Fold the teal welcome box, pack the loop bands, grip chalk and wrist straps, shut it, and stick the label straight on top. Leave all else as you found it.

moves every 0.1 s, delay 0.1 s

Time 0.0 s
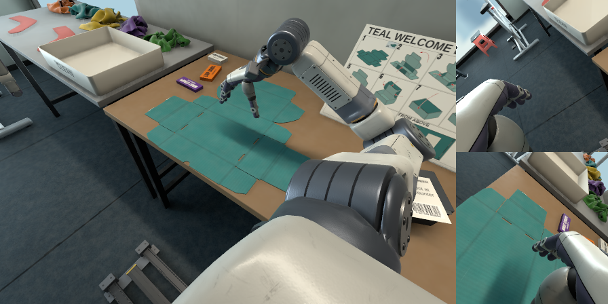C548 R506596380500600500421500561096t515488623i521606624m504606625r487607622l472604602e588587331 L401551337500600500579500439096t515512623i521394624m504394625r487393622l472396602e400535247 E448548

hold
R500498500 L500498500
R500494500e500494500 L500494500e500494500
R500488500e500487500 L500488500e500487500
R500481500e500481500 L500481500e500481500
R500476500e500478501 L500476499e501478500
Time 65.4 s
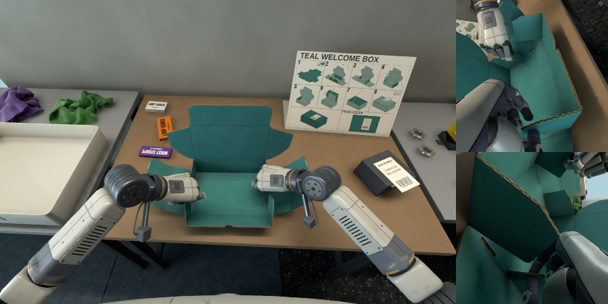C553 R529661343501582558400500501000t518538607i520552606m507546561r490543556l478541551e599626251 L468652321494597524403500477004t518467606i518440607m506457574r490460566l478461560e396626248 E500552

Lt500499501i500501501l501500500
Lt500497499i500503499l501500499
Lt501494497i501506497m500500497r500500497l500500497
Lt501493497l500500497
Lt501493496i501506497m500500497r500500497
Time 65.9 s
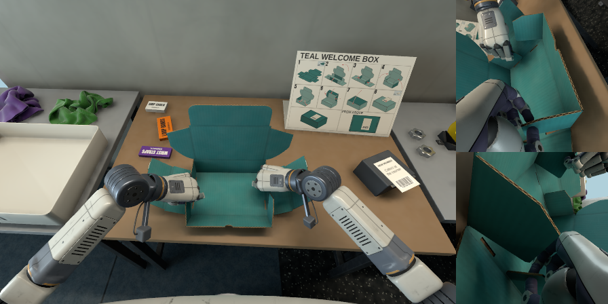C553 R529661343501582558400500501000t518538607i520552606m507546561r490543556l478541551e599626251 L468652321494597524403500477000t518464605i519443606m506457573r490460565l479461558e396626248 E500552

Lt500494498m500500497r500500497l501499498
Li501505498m500500497l501499498
Lt500494497i501506498m500500497r500500497l501499498
L500501501t501493497i501507498m500500497r500500497l500500498
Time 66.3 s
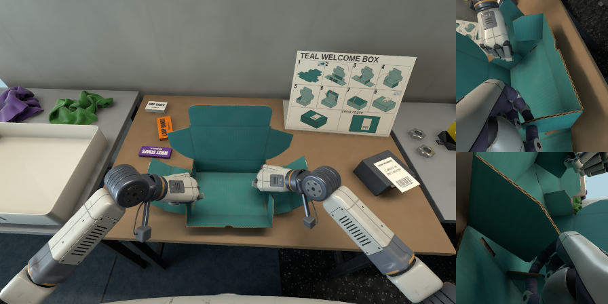C553 R529661343501582558400500501000t518538607i520552606m507546561r490543556l478541551e599626251 L468652321494597524403500477000t518461605i519445606m506457568r490460561l479460555e396626248 E500552

L500502502499500500500t501492496i501507497m500500497l500500498
L500502503498500499500i501508496m500500497r500499498l500500498
L500504506496500499500t501491496l500499498
L499507510494500499500i502508496m500499498r499499499
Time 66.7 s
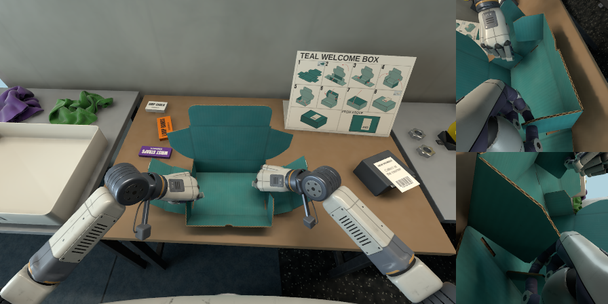C553 R529661343501582558400500501000t518538607i520552606m507546561r490543556l478541551e599626251 L468652322495597523403501477000t518461605i519445606m506457564r490459558l479460552e396626249 E500552

L499510514492499498500r499499499
L499512515490499498500
L499512515489500498500
L499513514489500498500t503492496i500509495m500499500r500499499
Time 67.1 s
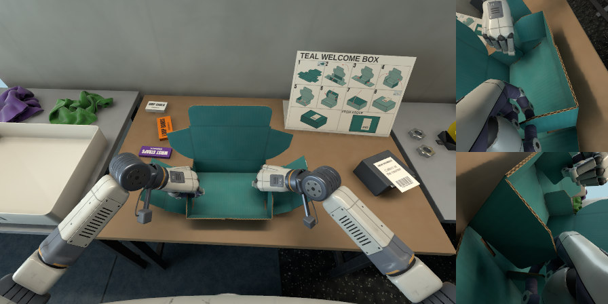C553 R529661343501582558400500501000t518538607i520552606m507546561r490543556l478541551e599626251 L468655327498599512403501476000t516460604i521446606m506456563r490458557l478459551e398626254 E500552

L499514513490500498500
L499514511491500498500
L499514509491500499500
L499514507492500499500
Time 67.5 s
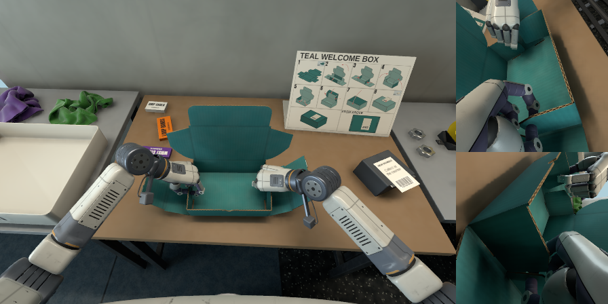C553 R529661343501581558400500501000t518538607i520552606m507546561r490543556l478541551e599626251 L468658332501600499403501476000t518460604i526447606m506455563r490458556l478459551e401626262 E500552

L499512505494500499500
hold
Lt503491496i495509495r500499500
hold
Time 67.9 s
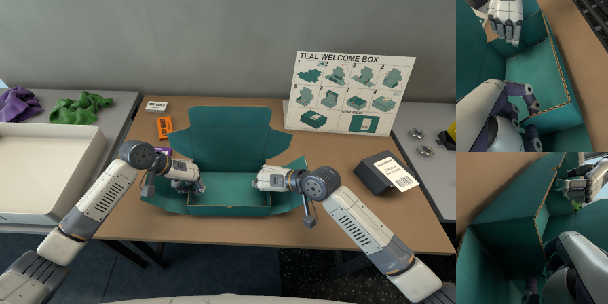C552 R529661343501581558400500501000t518538607i520552606m507546561r490543556l478541551e599626252 L468660334503600493403501476000t517460605i526447606m506455563r490458556l479459550e403626265 E500552

hold
Rt502506498i502492494
Rt500502499i500497498
Rt500499500i500501500m500500501 Lt505491495
Rt500498500i500502500m500501500
Ri500502500m500501500
